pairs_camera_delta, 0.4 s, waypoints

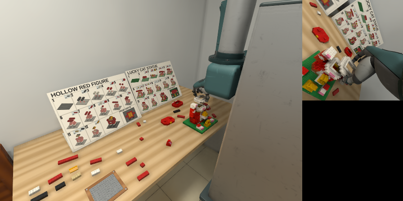R 284 -16 818, 27 74 61, -61 -36 71, 37, tips 15 11 125, 15 80 125, 6 45 63. Base. Camera 533, -3 -88 -47

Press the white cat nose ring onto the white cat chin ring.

position x=-10 y=+26 z=-8 rotation rx=-0.5 ry=-1.7 rz=-1.1 grip=-15 thumb thumb_x=+1 thumb_y=+19 thumb_z=-2 index index_x=+1 index_y=-18 index_z=-3 middle middle_x=+0 middle_y=+0 middle_z=+0
